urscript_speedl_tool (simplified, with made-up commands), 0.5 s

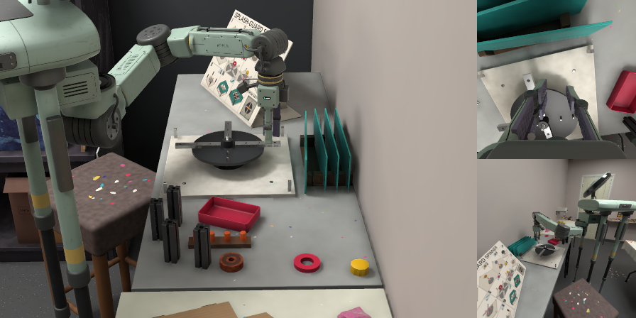R 69 789 1617, 0 100 2, -22 2 -97, 35. Base. Camera 908, -1 47 88, 100 2 0

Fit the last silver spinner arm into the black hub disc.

speedl(in_tool([0.040, -0.152, -0.009, 0.06, 0.02, 0.72]), a=5)
rq_move(182)
set_base([0.000, 0.000, 0.000])
